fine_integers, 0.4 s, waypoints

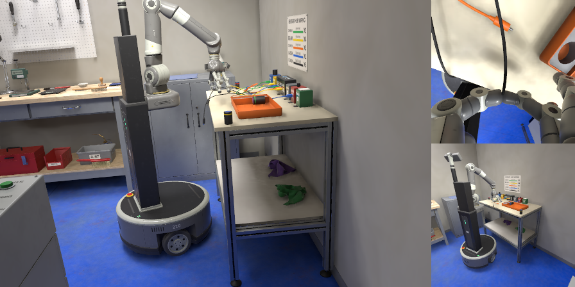R 366 -148 936, -8 -15 -99, 13 -98 13, 0, tips 0 -12 158, 30 94 176, 0 6 159, -30 94 176. Base. Camera -406 -2128 1274, 33 89 -30, 93 -37 -8
36617,-14827,93627,29914,1946,-1336,0,0,-1213,15766,3034,9447,17639,0,586,15942,-3034,9437,17627,0,0,0

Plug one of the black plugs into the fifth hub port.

42462,-16571,93773,30053,-418,-1510,0,0,587,14566,3034,9506,17615,0,-2214,13842,-3034,9419,17638,-6,-2,-11
